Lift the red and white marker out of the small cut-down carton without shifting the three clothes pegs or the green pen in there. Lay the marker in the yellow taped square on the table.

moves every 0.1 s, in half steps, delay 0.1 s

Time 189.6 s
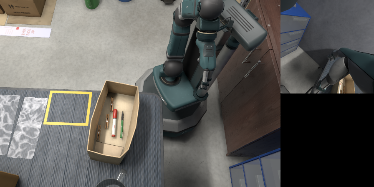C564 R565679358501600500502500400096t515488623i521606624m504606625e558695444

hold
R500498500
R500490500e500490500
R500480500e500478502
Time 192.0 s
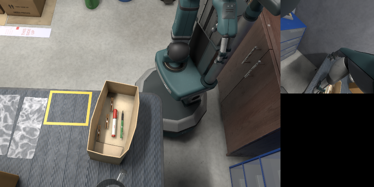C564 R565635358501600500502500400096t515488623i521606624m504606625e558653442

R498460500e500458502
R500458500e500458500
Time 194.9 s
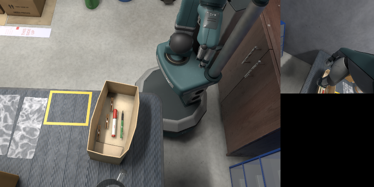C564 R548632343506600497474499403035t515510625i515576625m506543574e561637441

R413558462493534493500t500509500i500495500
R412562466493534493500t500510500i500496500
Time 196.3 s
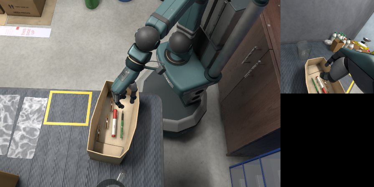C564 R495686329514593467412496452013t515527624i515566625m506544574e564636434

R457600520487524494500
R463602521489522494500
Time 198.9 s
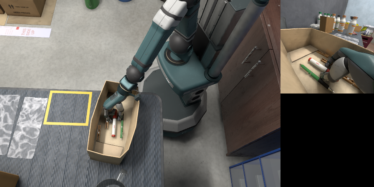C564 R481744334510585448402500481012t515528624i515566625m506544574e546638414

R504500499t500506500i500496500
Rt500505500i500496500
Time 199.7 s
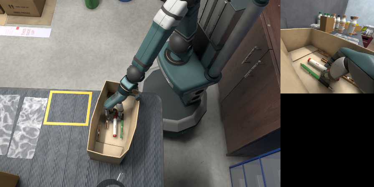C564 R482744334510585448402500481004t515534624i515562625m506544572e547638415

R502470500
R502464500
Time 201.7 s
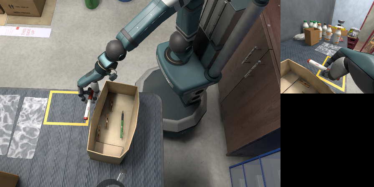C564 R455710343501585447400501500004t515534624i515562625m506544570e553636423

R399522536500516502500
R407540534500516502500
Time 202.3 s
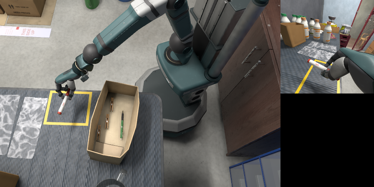C564 R430724351493585448401501514003t515535624i516561625m506544570e534641414

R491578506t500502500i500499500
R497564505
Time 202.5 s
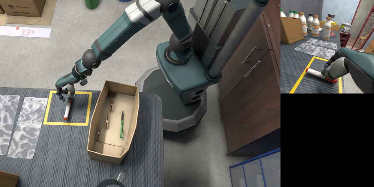C564 R428731352493585448401501515000t516537624i516559624m506544569e529643412

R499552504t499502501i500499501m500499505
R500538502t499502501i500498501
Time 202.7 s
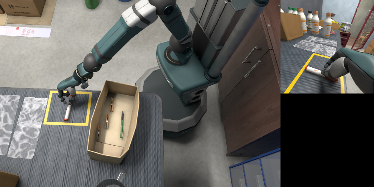C564 R428740352493585448401501515000t516538624i516559625m506544569e525645410

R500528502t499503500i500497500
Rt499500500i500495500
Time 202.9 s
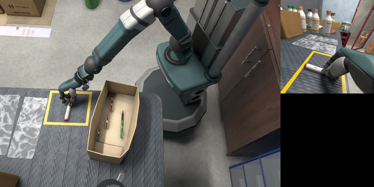C564 R428743352493585448401501515000t516539625i516558626m506543573e523646409

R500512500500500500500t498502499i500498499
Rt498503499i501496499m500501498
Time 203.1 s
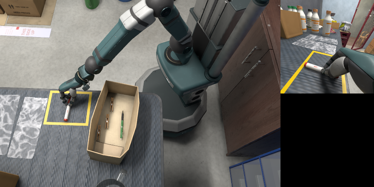C564 R428743352492585448401500515000t517539624i516557626m506543574e523646409

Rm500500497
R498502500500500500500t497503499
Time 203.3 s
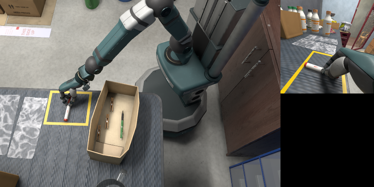C564 R428743352492585448401500515000t518540624i516557626m506544573e523646409

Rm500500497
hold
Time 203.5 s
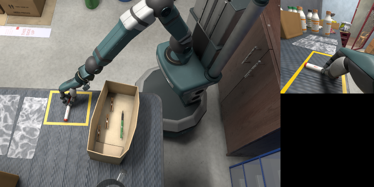C564 R428743352492585447401500515000t517540624i516556626m506543571e523646409

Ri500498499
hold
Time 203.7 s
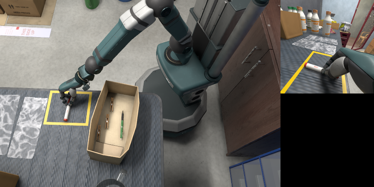C564 R428743352492585447401500515000t517540624i516556626m506544570e523646409

R500502500t499502499
R500500500t499500500i500499500
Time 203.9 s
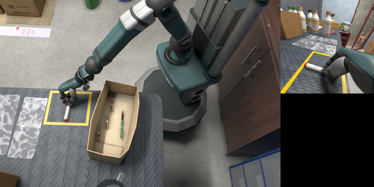C564 R428743352492585447401500515000t517540624i516556625m506544570e523646409

Rt500498500i500501500
R500500498t500496500i500504500
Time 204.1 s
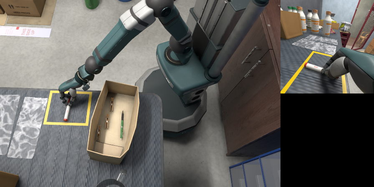C564 R428743352492585447401500515000t517540624i516556625m506544570e523646409

R499500496t500494500i500506500
R499502494502498498500t499486500i499513500m500500502
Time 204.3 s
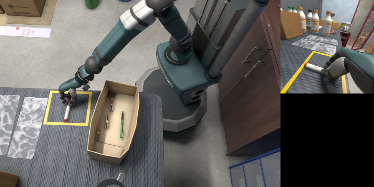C564 R428743352492585447401500515000t517538624i516558625m506544570e523646409

R499504494t498486500i499509500
R499508496t499491500m500499503
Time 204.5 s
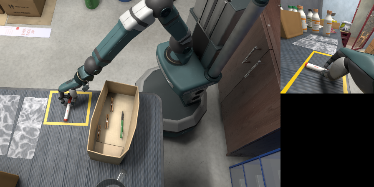C564 R428743351493585448401501515008t517531624i516564625m506544570e523646409

R499512496t499497500m500500502
R500510498m500500502
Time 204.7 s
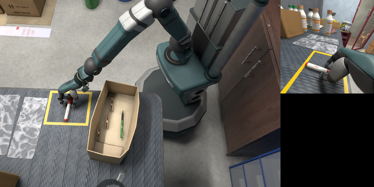C564 R428744351493585448401501514016t516525624i516567625m506543572e522646409

R500508500
Rt500501500m500500501
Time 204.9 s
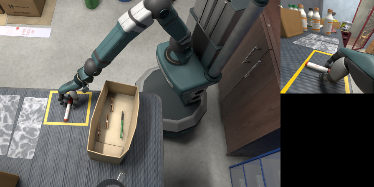C564 R427745351493585448401501514016t515525624i516568625m506543573e522647408

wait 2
Rt500503500i500497500m500500499
R498498500m500500497
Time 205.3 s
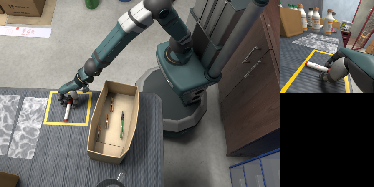C564 R428745351493585448401501514015t515526624i515568625m507543574e521647408

hold
R500498500t500502500i500498500m500500497
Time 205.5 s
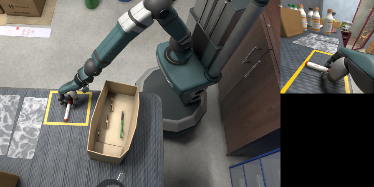C564 R427745351493585448401501514012t516528624i516566625m507543572e521647408

Rt500502500i500498500
Rt500503500i500496500m500500504
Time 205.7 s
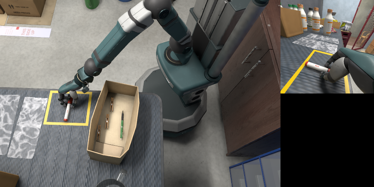C564 R427745351493585448401501514011t516528624i516565625m507543570e521647408

Rt500504500i500496500
Rt499504500i500496500
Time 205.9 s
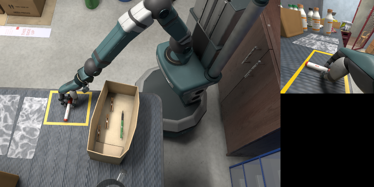C564 R427745351493585448401501514008t516530624i516563625m507543572e521647408

R500494500t499503500i500496500
R500486500t499499500
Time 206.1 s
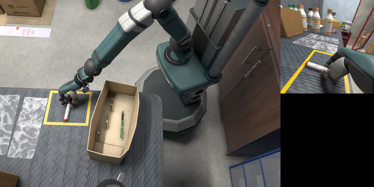C564 R427745351493585448401501514005t515532624i516561625m507543574e521647408

R500478500t500502499i500497499m500500499
R500476500t501503499m500500497
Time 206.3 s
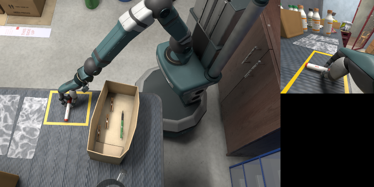C564 R427744351493585448401501514005t515532624i516560626m507543574e522646409

R500476500t501505499i500497499
R500478500m500500497
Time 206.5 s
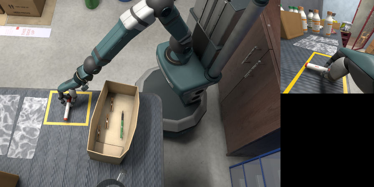C564 R427741351493585448401501514005t515532624i516560625m507543573e523646409

R500486500m500500497
hold
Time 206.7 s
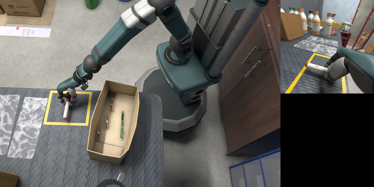C564 R428739351493585448401501514004t515532624i516560625m507543571e524645410

hold
hold
R497508505
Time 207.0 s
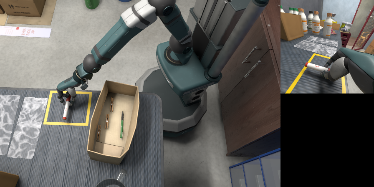C564 R427738351493585448401501514004t515532624i516560625m507544570e525645410

R495518507500502500500
R495526507
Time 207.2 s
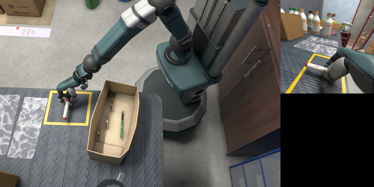C564 R427739351493585448401501514004t515532624i516560625m507544569e524645410

R499526504
R498520502
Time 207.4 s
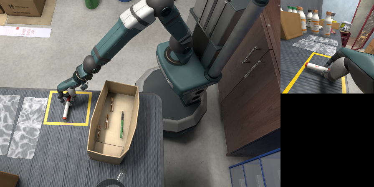C564 R427742352493585448401501515004t515532624i516560625m507544569e523646409

R500516502
R500510502
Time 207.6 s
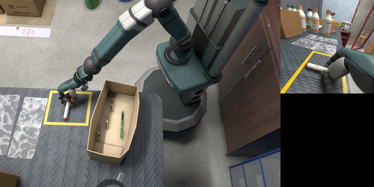C564 R427744352493585448401501515004t515532624i516560625m507544569e522646409

hold
hold
